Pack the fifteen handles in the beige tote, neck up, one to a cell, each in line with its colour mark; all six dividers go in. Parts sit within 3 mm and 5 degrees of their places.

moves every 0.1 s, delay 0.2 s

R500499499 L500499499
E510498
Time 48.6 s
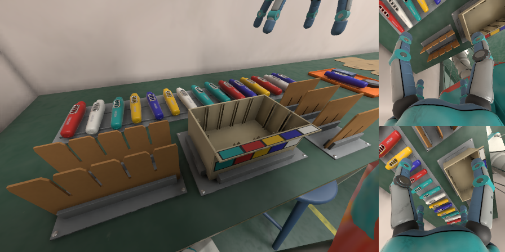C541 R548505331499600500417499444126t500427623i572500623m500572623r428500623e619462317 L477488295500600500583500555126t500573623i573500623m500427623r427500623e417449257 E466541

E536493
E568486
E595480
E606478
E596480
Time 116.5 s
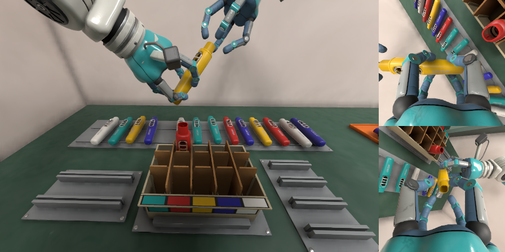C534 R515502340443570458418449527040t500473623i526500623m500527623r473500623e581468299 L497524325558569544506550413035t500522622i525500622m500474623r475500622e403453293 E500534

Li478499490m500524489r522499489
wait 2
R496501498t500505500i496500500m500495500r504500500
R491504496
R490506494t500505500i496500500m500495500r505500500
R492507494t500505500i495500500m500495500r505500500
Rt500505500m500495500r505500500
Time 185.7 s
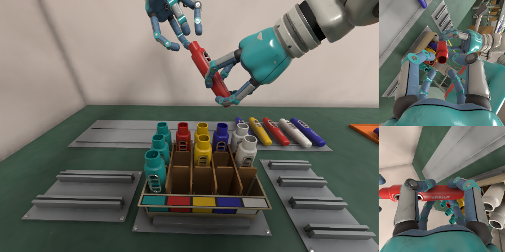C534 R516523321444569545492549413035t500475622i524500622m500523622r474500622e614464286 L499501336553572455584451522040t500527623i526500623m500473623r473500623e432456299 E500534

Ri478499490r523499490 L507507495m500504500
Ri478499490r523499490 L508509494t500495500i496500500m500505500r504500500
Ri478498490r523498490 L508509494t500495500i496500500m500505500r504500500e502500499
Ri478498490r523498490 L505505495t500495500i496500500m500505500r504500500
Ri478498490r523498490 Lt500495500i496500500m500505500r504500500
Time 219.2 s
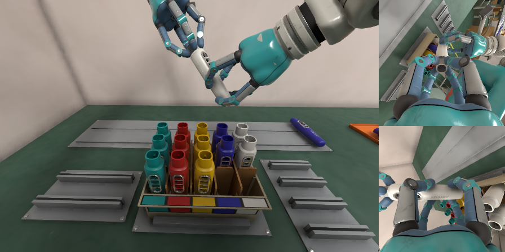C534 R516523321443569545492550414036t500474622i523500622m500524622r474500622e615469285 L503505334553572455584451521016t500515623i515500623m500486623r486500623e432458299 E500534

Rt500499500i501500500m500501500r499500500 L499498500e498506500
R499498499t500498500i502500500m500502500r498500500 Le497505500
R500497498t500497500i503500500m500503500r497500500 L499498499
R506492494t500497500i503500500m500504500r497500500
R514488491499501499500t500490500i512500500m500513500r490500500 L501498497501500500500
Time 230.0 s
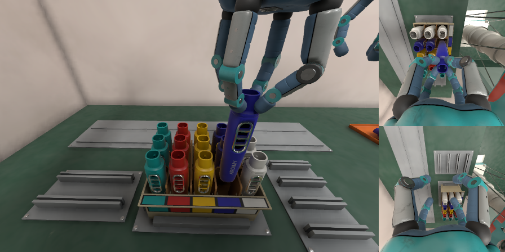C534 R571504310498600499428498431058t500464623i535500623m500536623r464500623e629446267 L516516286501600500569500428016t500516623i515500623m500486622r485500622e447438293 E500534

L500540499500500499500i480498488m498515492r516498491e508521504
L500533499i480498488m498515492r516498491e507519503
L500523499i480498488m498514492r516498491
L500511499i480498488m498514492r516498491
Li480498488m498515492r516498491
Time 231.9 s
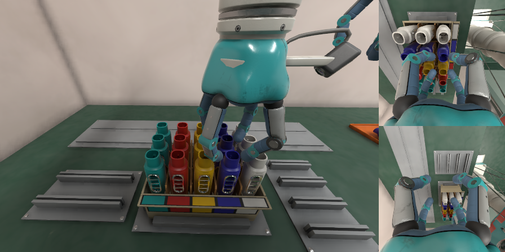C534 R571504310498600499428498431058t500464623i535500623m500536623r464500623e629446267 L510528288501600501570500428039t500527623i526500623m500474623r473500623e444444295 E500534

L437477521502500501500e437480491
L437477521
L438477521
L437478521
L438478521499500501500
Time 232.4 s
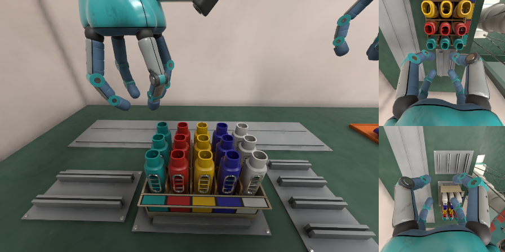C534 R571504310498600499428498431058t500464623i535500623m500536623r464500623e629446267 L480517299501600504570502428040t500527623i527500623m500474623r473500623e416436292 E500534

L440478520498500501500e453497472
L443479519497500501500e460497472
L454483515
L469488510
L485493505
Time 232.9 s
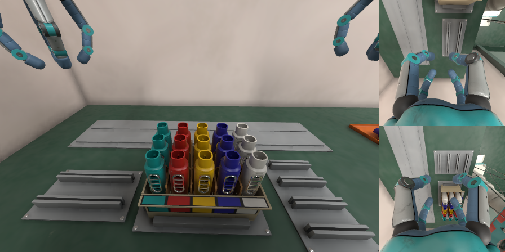C534 R571504310498600499428498431058t500464623i535500623m500536623r464500623e630446267 L446506311500600500570500428040t500527623i527500623m500474623r473500623e385435275 E500534

L496497501
hold
L500499499500500500500
hold
hold
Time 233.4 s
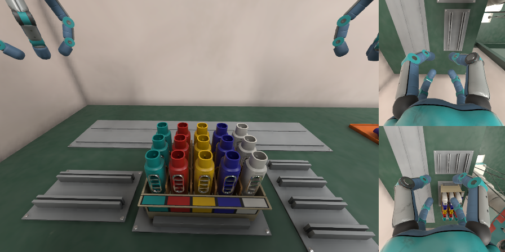C534 R571504310498600499428498431058t500464623i535500623m500536623r464500623e629446267 L442504312500600500569500428040t500527623i527500623m500474623r473500623e382435273 E500534

hold
hold
hold
hold
hold
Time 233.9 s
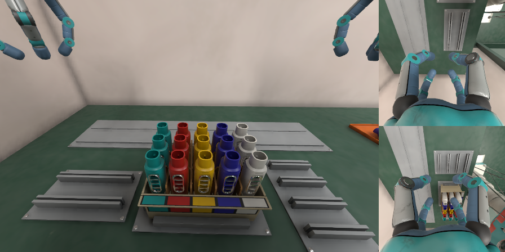C534 R571504310498600499428498431058t500464623i535500623m500536623r464500623e629446267 L442504312500600500569500428040t500527623i527500623m500474623r473500623e382435273 E500534

done
